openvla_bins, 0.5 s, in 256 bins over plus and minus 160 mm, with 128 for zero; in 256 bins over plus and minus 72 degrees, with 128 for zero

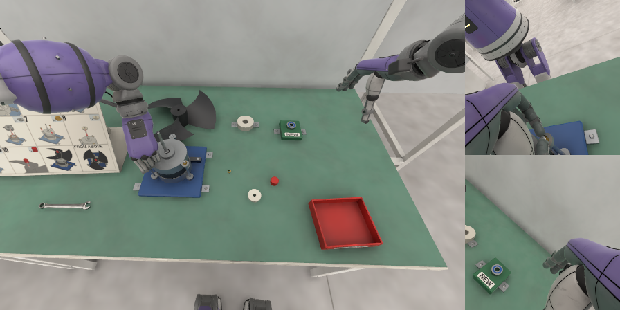R 301 -133 491, 0 57 82, -15 -81 56, 96, tips 15 -12 123, 21 106 124, 4 106 125, -13 107 122. L -228 22 529, -7 55 83, -36 -79 49, 0, tips 18 -35 106, 19 -55 108, 7 -44 69, -10 -40 60. Base. Head 4 55. Camera 535, 0 -57 -82

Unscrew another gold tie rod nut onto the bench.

128 128 128 128 128 128 255 128 128 128 128 128 128 128 128 128 128 128 128 128 126 130 128 79 58 0 128 127 127 129 129 127 128 128 124 128 127 126 128 128 128 128 128
